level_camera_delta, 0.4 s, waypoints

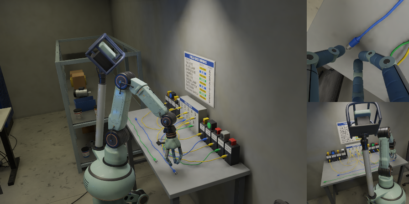R 68 874 1254, 10 97 -23, 82 5 57, 20, tips 0 -34 146, 9 5 147, -8 5 146. Base. Camera 937, -3 37 93, 100 7 0

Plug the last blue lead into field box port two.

R500556501500499500501t500500500i501501501m500500500 B500500500
